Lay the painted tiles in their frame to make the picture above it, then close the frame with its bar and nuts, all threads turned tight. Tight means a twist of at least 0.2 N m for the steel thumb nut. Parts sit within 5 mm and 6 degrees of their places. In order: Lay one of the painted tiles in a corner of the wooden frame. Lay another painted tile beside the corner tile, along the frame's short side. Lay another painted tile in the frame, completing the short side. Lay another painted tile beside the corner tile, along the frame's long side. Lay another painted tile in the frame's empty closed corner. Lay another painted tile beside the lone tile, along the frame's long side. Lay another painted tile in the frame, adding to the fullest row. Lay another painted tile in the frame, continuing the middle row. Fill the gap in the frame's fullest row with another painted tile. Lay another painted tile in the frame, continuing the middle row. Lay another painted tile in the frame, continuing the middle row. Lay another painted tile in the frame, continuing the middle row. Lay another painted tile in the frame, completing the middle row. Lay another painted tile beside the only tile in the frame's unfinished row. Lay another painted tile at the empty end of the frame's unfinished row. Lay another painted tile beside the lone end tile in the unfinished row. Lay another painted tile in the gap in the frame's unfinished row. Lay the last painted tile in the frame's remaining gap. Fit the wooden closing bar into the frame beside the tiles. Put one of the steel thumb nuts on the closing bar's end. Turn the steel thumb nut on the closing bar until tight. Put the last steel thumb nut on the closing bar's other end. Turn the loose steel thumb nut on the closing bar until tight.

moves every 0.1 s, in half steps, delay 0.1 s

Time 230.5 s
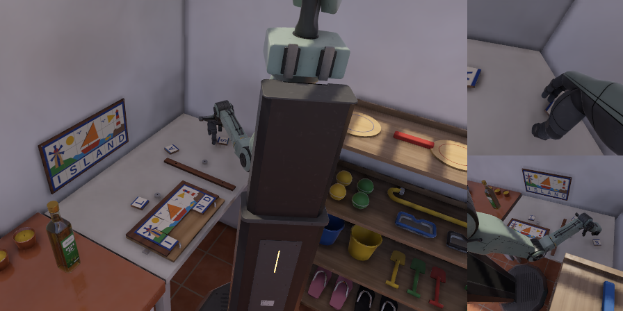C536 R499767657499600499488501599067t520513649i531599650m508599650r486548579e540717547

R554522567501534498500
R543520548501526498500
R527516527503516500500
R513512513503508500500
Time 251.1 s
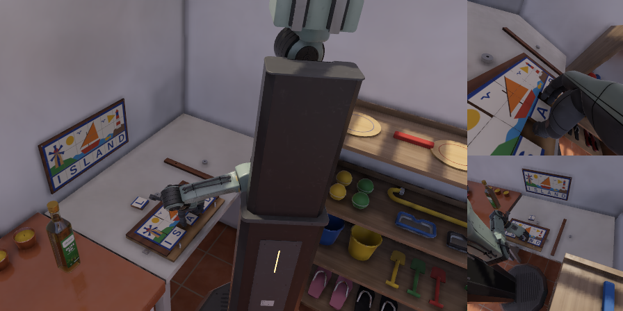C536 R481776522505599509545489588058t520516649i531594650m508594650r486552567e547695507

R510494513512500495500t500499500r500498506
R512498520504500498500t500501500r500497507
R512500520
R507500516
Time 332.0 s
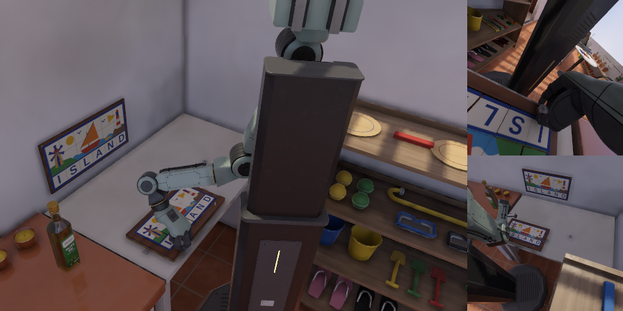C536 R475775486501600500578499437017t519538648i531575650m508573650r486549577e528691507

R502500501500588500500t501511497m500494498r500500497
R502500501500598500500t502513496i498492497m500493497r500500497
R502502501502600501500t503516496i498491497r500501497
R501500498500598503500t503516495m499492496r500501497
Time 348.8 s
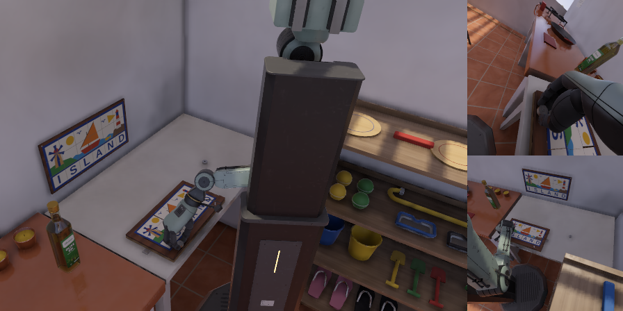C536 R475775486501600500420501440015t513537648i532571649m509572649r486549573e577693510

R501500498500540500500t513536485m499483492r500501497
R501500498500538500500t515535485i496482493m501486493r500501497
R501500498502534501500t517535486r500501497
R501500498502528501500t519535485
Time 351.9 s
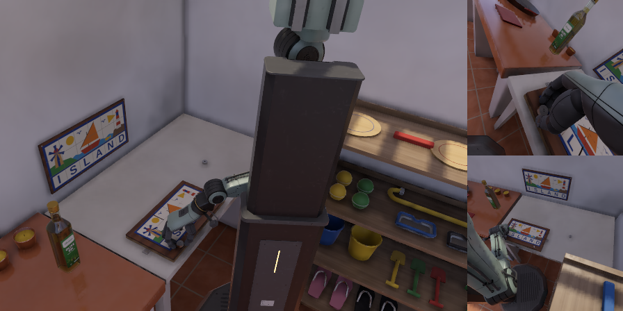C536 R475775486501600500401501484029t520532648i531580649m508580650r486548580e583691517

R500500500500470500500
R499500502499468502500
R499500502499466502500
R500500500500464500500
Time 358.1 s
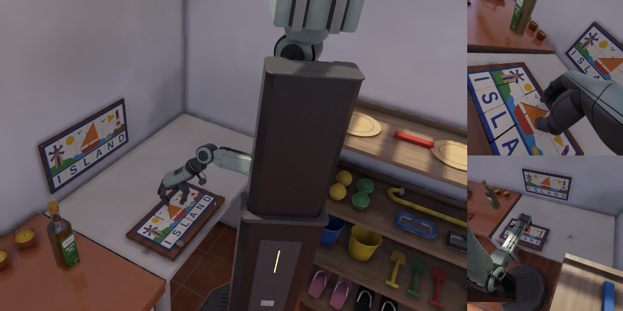C536 R464766534500600499400500498037t519528649i530584650m508584650r486548580e570694503

R504500615501498498500
R510500617
R517498615
R521498613
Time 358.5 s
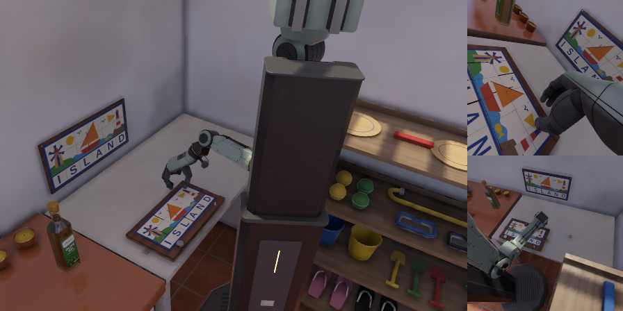C536 R465766559500600499400500497037t519528649i530584650m508584650r486548580e558695508

R527500612
R531500611
R536500610
R541502608503498497500
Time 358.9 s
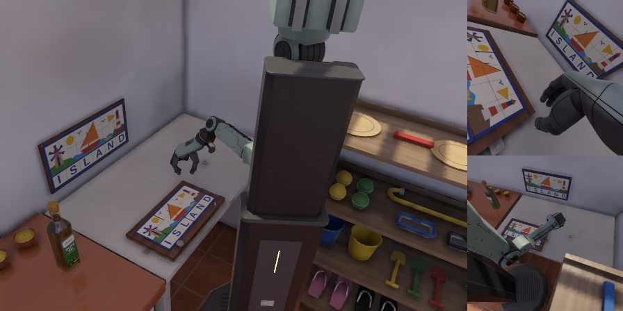C536 R470766584500600499400500497037t519528649i530584650m508584650r486548580e549694521

R546506605
R550512600
R552518592
R544520575
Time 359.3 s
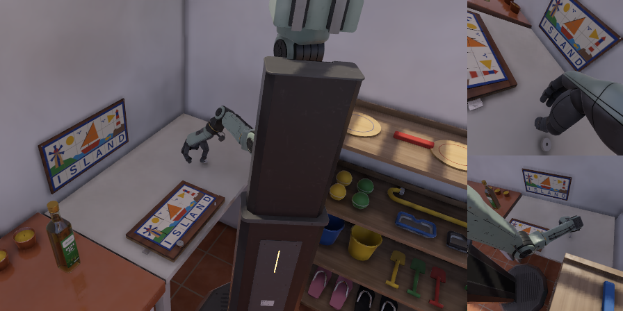C536 R481768608501600500400501496037t519528649i530584650m508584650r486548580e544690537

R535520555
R523516532
R510510513
R503506505502500501500
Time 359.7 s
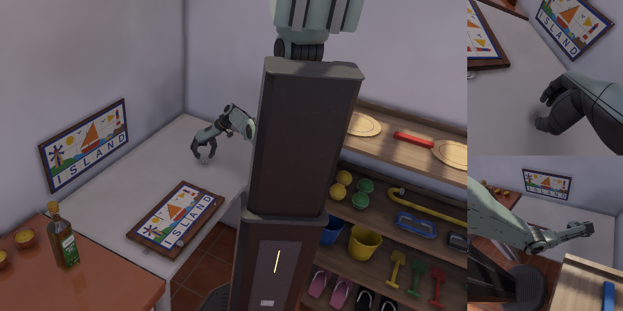C536 R489772620501600500400501496037t519528649i530584650m508584650r486548580e543686550

hold
hold
hold
hold
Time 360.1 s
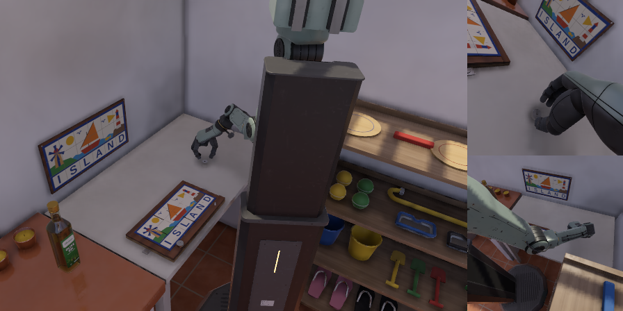C536 R489773621500600500400500496037t519528649i530584650m508584650r486548580e543686551

R498512499
R498524499
R500528500
R502528501t500502500m500498500
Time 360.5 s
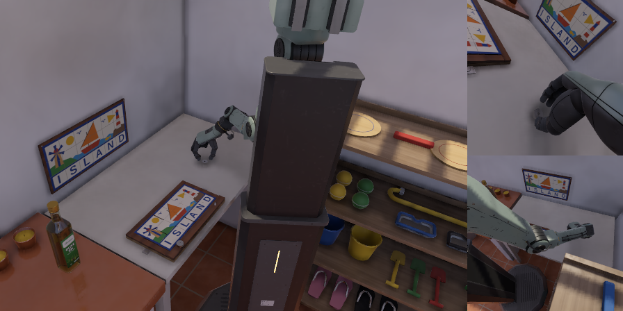C536 R489775621500600500400500496037t519528649i530584650m508584650r486548580e543685552

R500522503t500506500i501496500m500494500
R500514500
Rt500505500m500494500
R500502500t500505500i500496500m500494500
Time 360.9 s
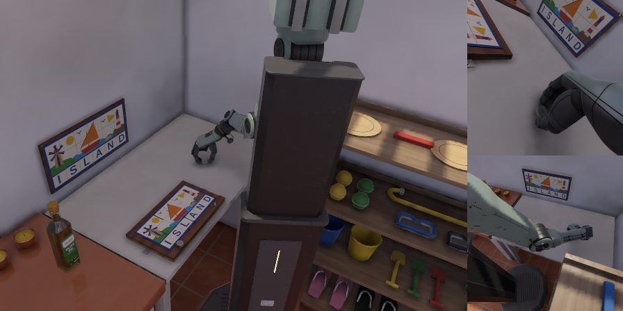C536 R489780621500600500400500496029t520532649i531581650m508579650r486548580e542683555

Ri500496501m500494500
Rt500505500i500496501m500494500
Rt500499500i500495500m500500499
Ri500493499
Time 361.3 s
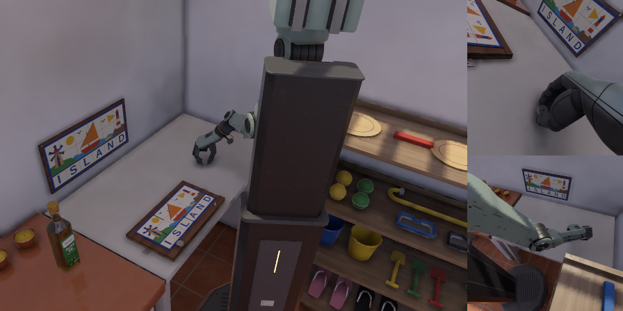C536 R489781621500600500400500496021t520535649i531577651m508574651r486548580e542683555

Ri500493499
Rt500503499i499499500m500499500
Rt500509498i499499499m500497499r500500499
Rt501513497i499498499m500495499r500500496
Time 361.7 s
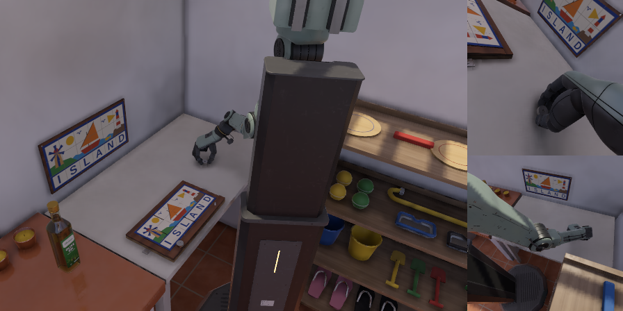C536 R489781621500600500400500496020t519534649i531571650m508575650r486548580e542683555

R500498500t501510498m500496499
R500486500t501510498i499495499m500495498r500500496
R498472499t501511497i499494498m499494497r500500497
R500456497498498499500r500500497
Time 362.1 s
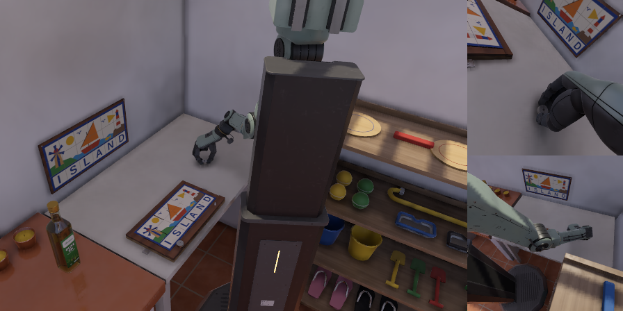C536 R489779621500600500400500496018t520537649i531573650m508575650r486548576e542684554

R503446497498494499500r500501497
R508444494500484500500r500501497
R511450486500474500500t501513497i499494498m500494498r500501497
R515464481500460500500t501514496i499493498m500493498r500501497
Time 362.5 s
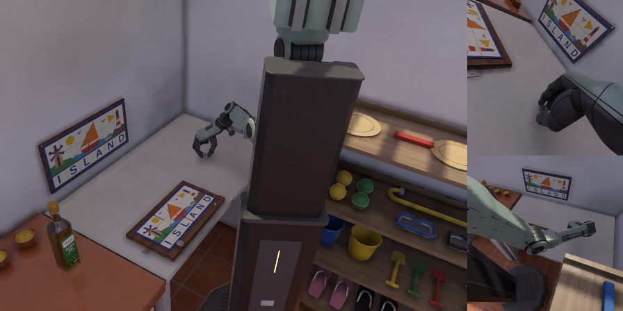C536 R490769620500600500400500490017t519537649i531573650m507574649r486549572e544686550

R518480478498450499500t502515496i498492498
R520490475498444499500r500501498
R523496472497442500500m500493497r500502498
R523496472497440500500
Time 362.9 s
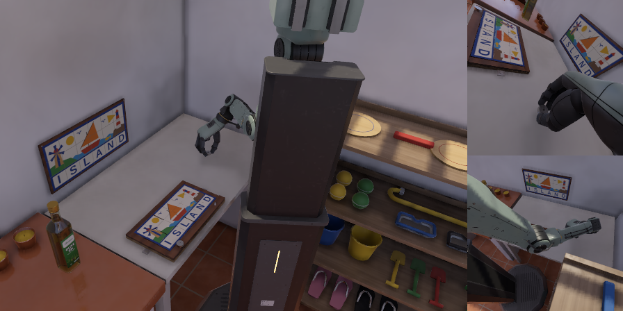C536 R494763615501600501410501456016t519538649i531573650m507574650r486550569e543684553

R521496471498440499500
R520496472498440499500
R523498472498440499500
R522496474498444499500
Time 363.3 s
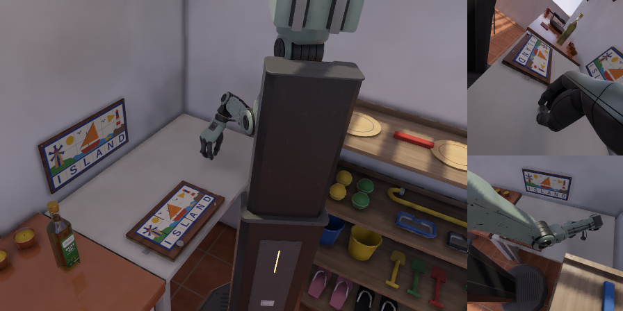C536 R499762609500600501439501421016t519538649i531573650m507573650r486552567e540681558

R519496474498446499500
R516498477498456499500
R513498485498466499500
R508498491498480499500
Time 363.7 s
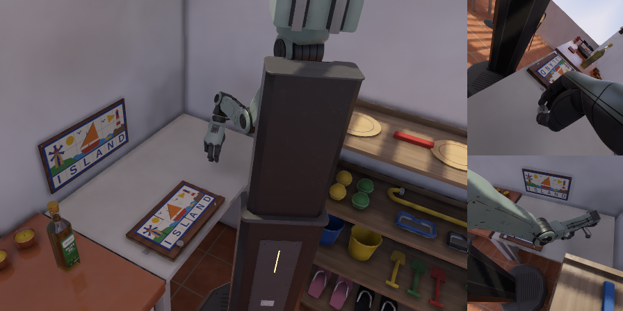C536 R503761604500600501473500404016t519538649i531573650m507573650r486552567e537681558

R504500495498490499500t501510497i499494497m500496498
hold
R500500500i499494498
hold
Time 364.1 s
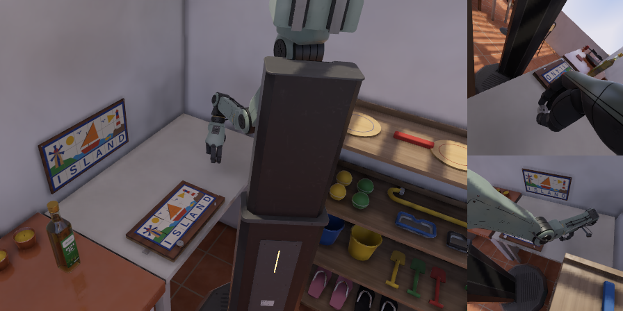C536 R504761603500600500483500401017t519537649i531573649m507574649r486552567e536681558

hold
B497500500
B489500500
B478500500
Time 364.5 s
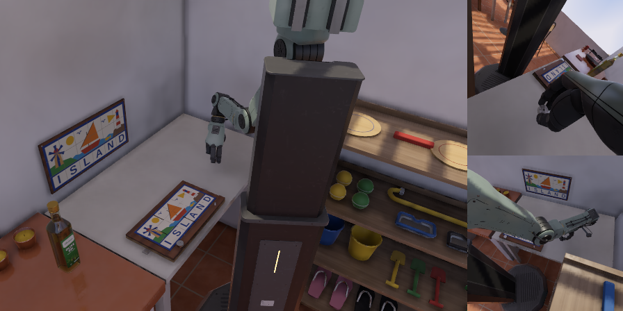C536 R504761602501600500483500401017t519537648i531573650m507574649r486552567e536681558

B468500500
B458500499
B451500499
R500498497 B447500499
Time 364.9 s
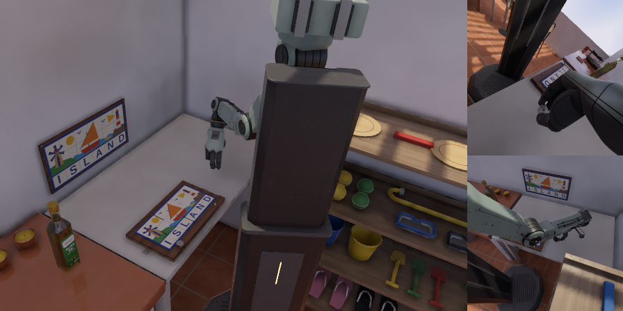C536 R504762589501600499483500401017t519537648i531573650m507574649r486552567e536680544

B445500499
B444500499
B447500500
B452500500
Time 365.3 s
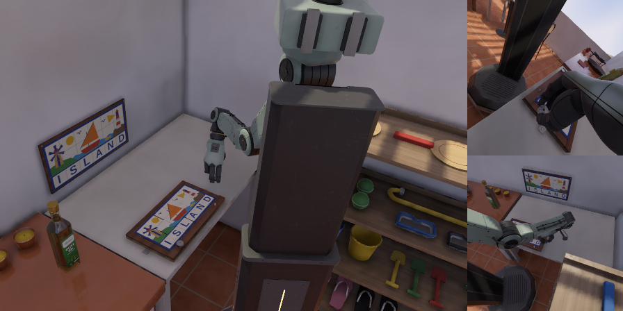C536 R505761565501600500483500401017t519537648i531573650m507574649r486552567e536681520

B460500500
B469500499
B480500500
B491500500
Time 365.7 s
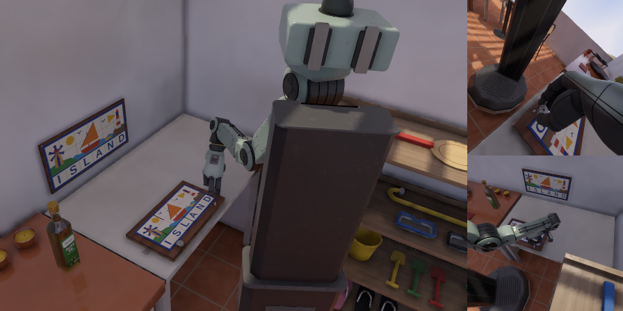C536 R505761546501600500483500401017t519537648i531573650m507574649r486552567e537681502

hold
hold
hold
hold
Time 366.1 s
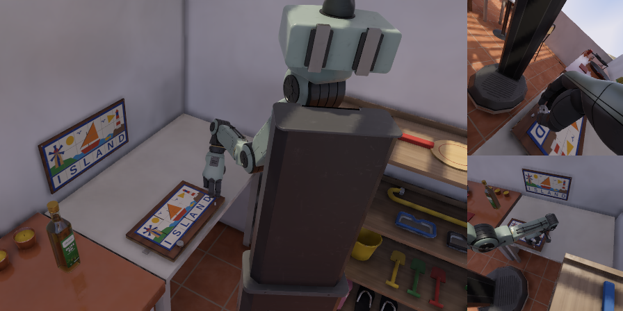C536 R505761544501600500483500401017t519537648i531573650m507574649r486552567e537681499

hold
R501506496
R502516494502500501500
R502516494
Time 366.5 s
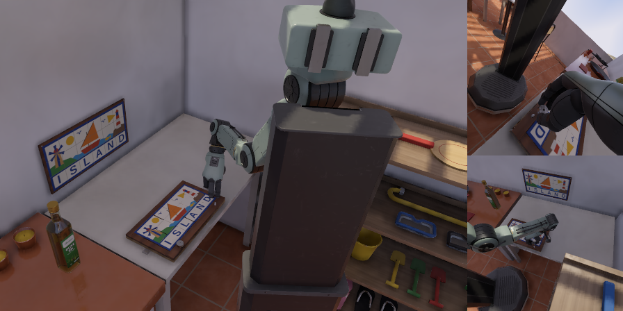C536 R505762544501600500483500401017t519537648i531573650m507574649r486552567e537681499

R501510496
R500504497t500509498
hold
hold
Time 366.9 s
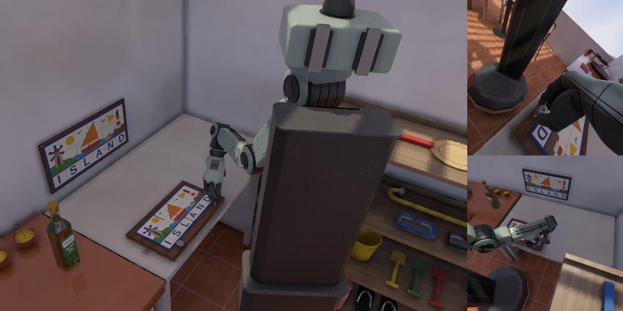C536 R506764543500600500483500401017t519537648i531573650m507574649r486552567e537681498

hold
hold
hold
hold
R502510501
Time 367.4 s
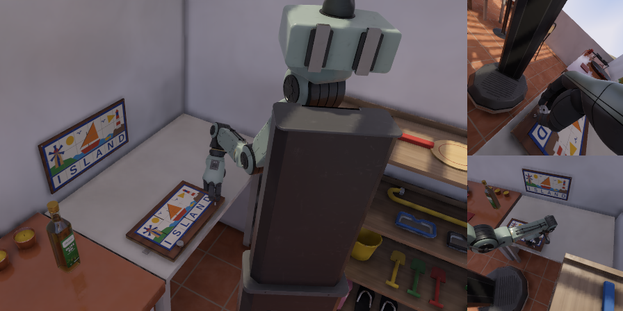C536 R505764543500600500483500401017t518537649i531572650m507574649r486552567e537681498

R500520503t502510497
R500522503
R500520503499500502500t502512497i499494498m500494498
R502514501t502513497i499493498
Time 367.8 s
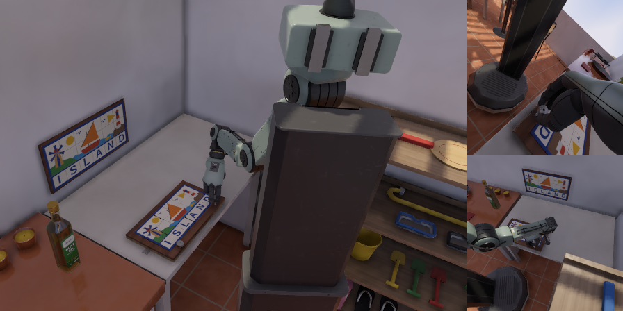C536 R506768543500600500483500401017t519537648i531572650m507574649r486552567e537680500

R500508500t502515496i499492497m500493497
Rt502512497i499493498m500494498
Rt502510498i498494498m500495498
R500500500
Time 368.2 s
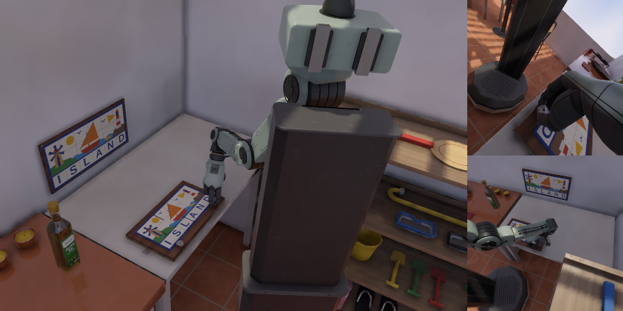C536 R506770543499600500483500401016t519537648i531572650m508573649r486552567e536679502

hold
hold
R500502500
R500504500
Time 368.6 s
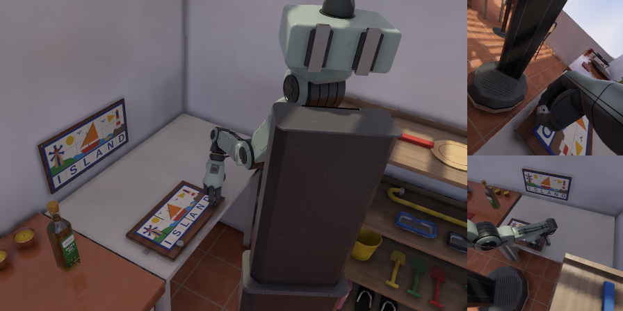C536 R506770543499600500483500401017t519537649i530572650m508573649r486552567e536679502

R500506500
R500506500
R500504500
R502504501
